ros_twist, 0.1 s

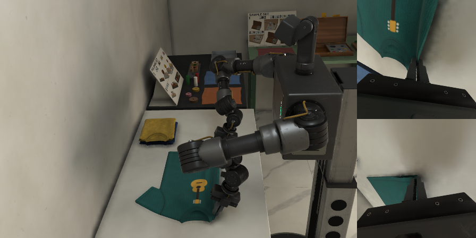R 378 -278 26, 40 -1 -92, -92 0 -40, 5. L 380 164 27, 40 -1 -92, -92 1 -40, 4. Base. Camera 323 1253 1112, 14 -85 -50, -99 -11 -8

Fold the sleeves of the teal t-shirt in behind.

right_twist: {linear: {x: -0.031, y: 0.001, z: -0.018}, angular: {x: 0.00, y: 0.00, z: 0.00}}
right_gripper: {position: 0.007}
left_twist: {linear: {x: -0.020, y: 0.004, z: -0.021}, angular: {x: -0.02, y: -0.09, z: 0.00}}
left_gripper: {position: 0.006}
cmd_vel: {linear: {x: 0.000, y: 0.000}, angular: {z: 0.00}}
